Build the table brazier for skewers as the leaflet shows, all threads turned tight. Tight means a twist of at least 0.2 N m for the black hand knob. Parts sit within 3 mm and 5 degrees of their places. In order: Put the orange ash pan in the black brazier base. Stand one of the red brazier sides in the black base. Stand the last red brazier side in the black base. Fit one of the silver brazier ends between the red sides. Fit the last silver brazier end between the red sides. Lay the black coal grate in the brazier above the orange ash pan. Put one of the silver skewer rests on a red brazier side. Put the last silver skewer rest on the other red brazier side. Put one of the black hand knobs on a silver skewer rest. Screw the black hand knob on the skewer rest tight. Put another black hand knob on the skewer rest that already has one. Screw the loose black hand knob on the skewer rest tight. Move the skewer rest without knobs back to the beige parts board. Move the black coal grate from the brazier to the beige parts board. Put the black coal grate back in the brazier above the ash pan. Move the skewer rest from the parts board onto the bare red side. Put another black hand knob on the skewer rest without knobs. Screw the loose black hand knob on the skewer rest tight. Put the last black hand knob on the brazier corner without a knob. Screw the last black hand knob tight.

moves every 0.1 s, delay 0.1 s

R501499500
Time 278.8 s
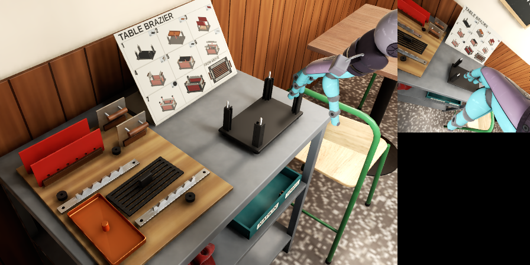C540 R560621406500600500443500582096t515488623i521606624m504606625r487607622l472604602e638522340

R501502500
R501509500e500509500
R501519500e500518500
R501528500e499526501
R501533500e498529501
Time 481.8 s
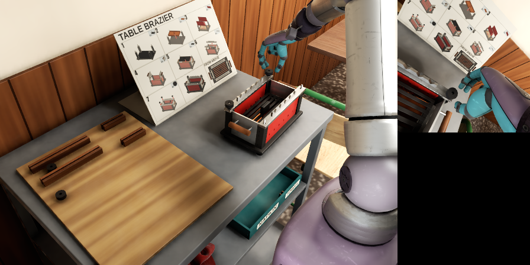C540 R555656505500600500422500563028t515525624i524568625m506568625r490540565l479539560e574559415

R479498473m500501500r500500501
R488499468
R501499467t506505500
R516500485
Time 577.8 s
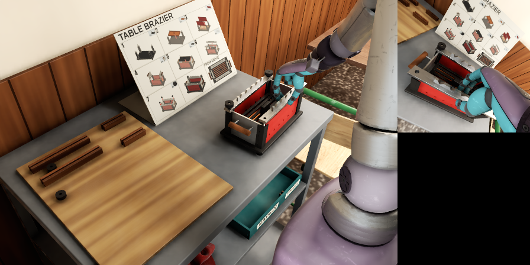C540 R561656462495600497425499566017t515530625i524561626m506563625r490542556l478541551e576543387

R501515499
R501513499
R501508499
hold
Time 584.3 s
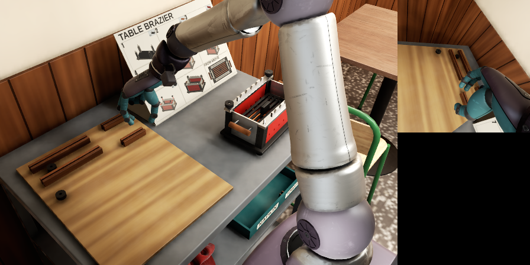C540 R457648429500600498400500497035t515522624i524572625m507572625r490540566l479539559e530550375

R424501489501480500500
R425502489501480501500e454534520
R425503490501480501500
R426507490501480501500
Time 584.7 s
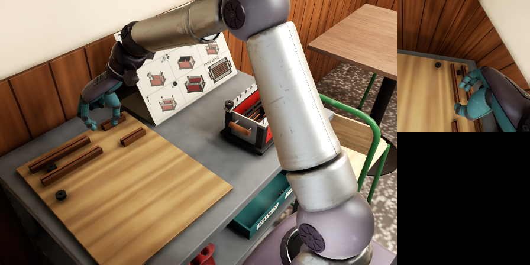C540 R436649426501600499402500478035t515522624i524572625m507572625r490540566l479539559e520557380

R427512490501480501500
R430521490501480501500
R434531491501482501500
R445542492500485501500
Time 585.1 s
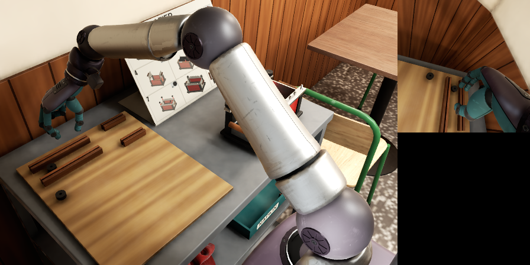C540 R411654423501600500411500455035t515522624i524572625m507572625r490540566l479539559e501577387

R457550494500488501500
R472549496500492501500
R485543498
R494528499
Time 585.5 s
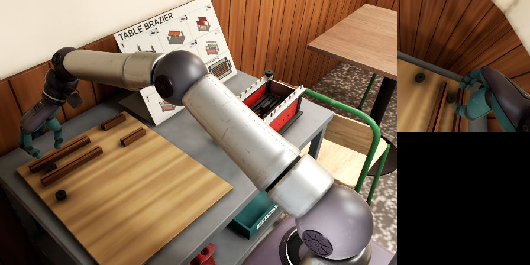C540 R400668421500600499416500446035t515522624i524572625m507572625r490540566l479539559e492593389

hold
R500505500
R501501500
hold
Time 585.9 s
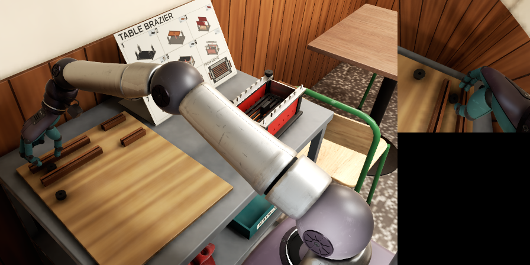C540 R399673421500600500416500445035t515522624i524572625m507572625r490540566l479539559e490599390

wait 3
R502499500
R503498500
hold
hold
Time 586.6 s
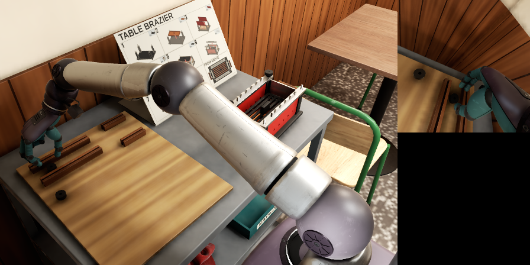C540 R399673421500600500416500445035t515522624i524572625m507572625r490540566l479539559e490598390

R502499500
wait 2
R502508500501500500500t500504500i500496500m500495500
R502516500
R502523500t500504500i500496500m500495500
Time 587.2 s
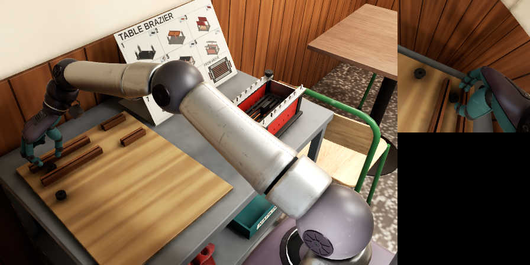C540 R399675421500600500416500446029t515524624i524569625m507569625r490540566l479539559e490599390

R502523500t500503500i500496500m500495500
R502517500t500503500i500496500m500495500
Rt500503500i500496500m500495500
Rt500503500i500496500m500495500
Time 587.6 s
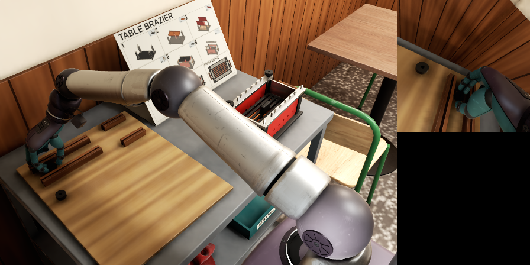C540 R399681421500600501416500446022t515527624i524565625m507563625r490540566l479539559e489601391

Rt500499500i499500500m499500500
R501501499t500505499i499499500m500499499
Rt501511497i499496499m500497498r500500497l500500498
R501500500t501515496i499494498m500494498l501500497
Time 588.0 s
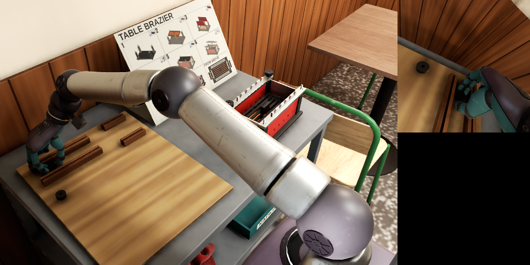C540 R399681421500600501416500446020t515528624i524564625m506562625r490540565l479540559e489602391

Ri499493498r500500497
Ri499492498m499494498r500500497l501501498
Rr500500497l500500498
Rl500500498
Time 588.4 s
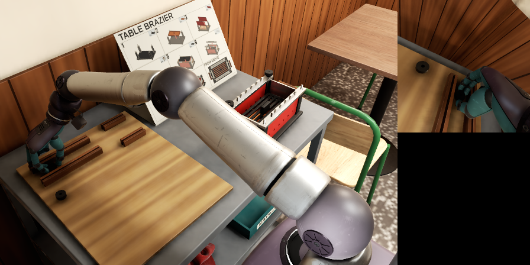C540 R399681421500600500416500446018t515529624i524564625m506561625r490540562l479540556e489602391

Rm500495498r500500497l500500498
R501498500
R501488499r500501497l500501498
R502475499
R502456500
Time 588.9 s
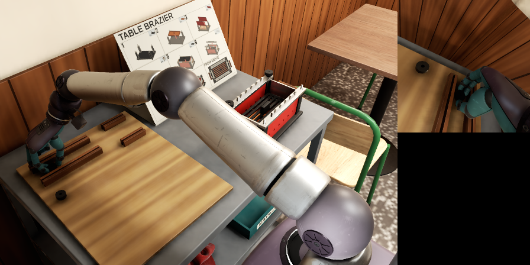C540 R399680421500600500416500446018t515529624i524564625m506561625r491540558l479541553e490601391

R504441500r499501499l500501498
R510432503500502500500
R519429505500503500500
R533436510500506500500r500502499e526449492
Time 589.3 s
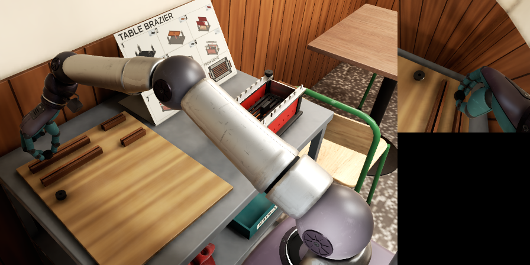C540 R400663422500600501416500446018t515529624i524564625m506561625r490541557l478542551e493590389

R547447515500509500500e534444492
R560463519499512500500
R568477521499514500500
R573489523499515500500
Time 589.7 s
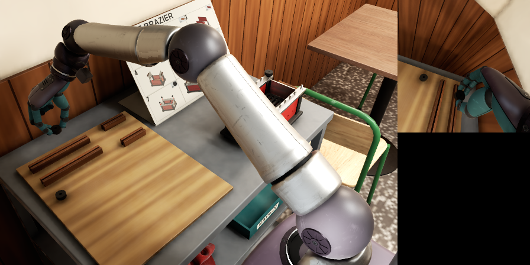C540 R414648426500600500411500454018t515529624i524564625m506561625r490543556l478542551e505573387

R574495523500515500500
R575498523500515500500
R575499523500515499500
R575500523500515499500
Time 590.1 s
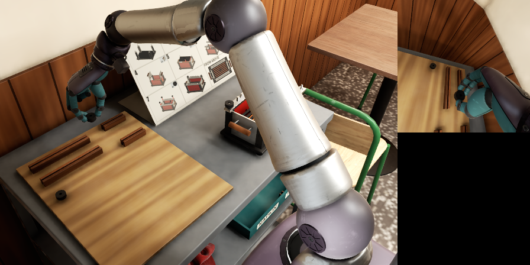C540 R436646434499600500405500469018t515529624i524564625m506561625r490543556l478542551e519561385

R575500524500515499500
R574500523500515500500e532482491
R574499523500515500500
R574499523500515500500
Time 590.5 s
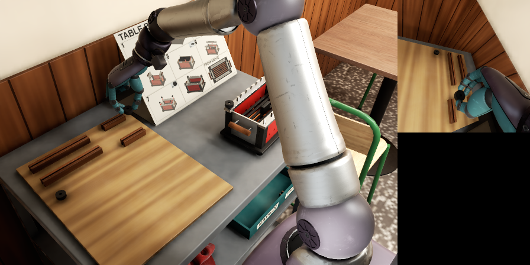C540 R455646441500600500402500483018t515529624i524564625m506561625r490543556l478542551e528556384

R574499524500515500500
R575500524500515500500
R575500523500515500500
R575500523500515499500i498492497m500496499
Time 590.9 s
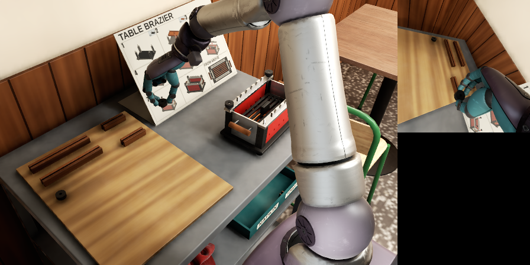C540 R480646450500600500400500501018t515529624i524564625m506561625r490543556l478542551e539552381

R574500523500515499500
R574500523500515499500
R574499523500515500500
R574499523500515500500
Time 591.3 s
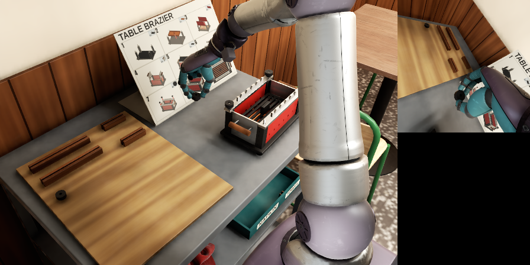C540 R500646456500600500401500514018t514529624i523563625m506561625r490543556l478542551e544551381

R574499523500515500500
R574500523500515500500e517504508
R574500523500515500500
R574500523500516500500
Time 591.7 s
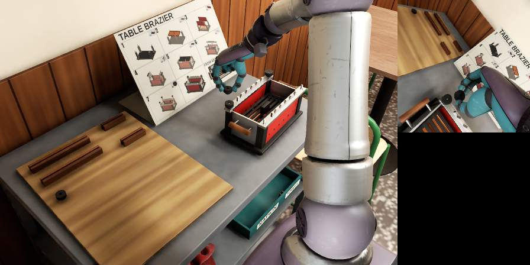C540 R525646465500600500405500532018t514529624i523563625m506561625r490543556l478542551e552552383

R574500523500515500500
R574499523500515500500
R574499523500515500500
R573499522500515500500
